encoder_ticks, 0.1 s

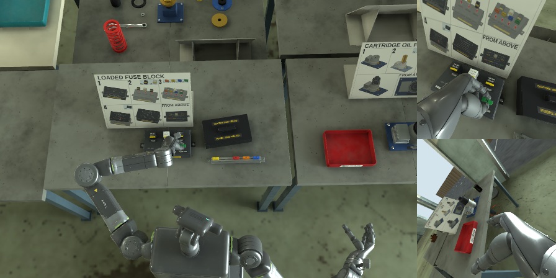R joints 144 146 -72 115 -94 77 -100, 174 -648 187, 95 20 -24, 12 -95 -30, 96, tips 15 -12 123, 21 106 124, 4 106 125, -13 107 122, -28 104 102. L joints 116 41 -98 118 70 -76 140, 511 84 83, 18 -58 -79, -68 -65 32, 0, tips 6 -41 122, 18 -56 124, 6 -44 63, -10 -43 56, -22 -41 51. Torso joints 190. Base. Camera -64 -101 1783, 34 4 -94, 6 -100 -2
3688,3713,1227,3357,982,2920,913,96,15,-12,123,21,106,124,4,106,125,-13,107,122,-28,104,102,3363,2520,938,3396,2849,1184,3645,0,6,-41,122,18,-56,124,6,-44,63,-10,-43,56,-22,-41,51,190,0,0,2048

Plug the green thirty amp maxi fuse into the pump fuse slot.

3688,3713,1227,3357,982,2920,913,96,15,-12,123,21,106,124,4,106,125,-13,107,122,-28,104,102,3358,2519,936,3397,2843,1185,3648,0,11,-50,119,19,-46,121,6,-44,63,-10,-43,56,-21,-41,52,190,0,0,2048
